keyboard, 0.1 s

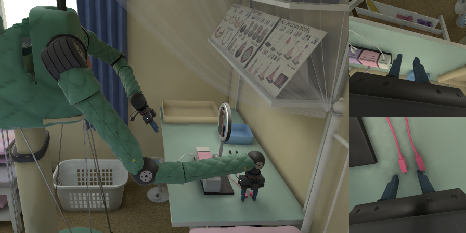R 402 945 1238, 0 100 0, 98 0 18, 46. L -65 805 1657, 52 85 5, -9 0 100, 28. Base. Camera 959, 2 40 92, 100 -5 0

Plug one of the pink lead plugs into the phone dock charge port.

R> a1 x24
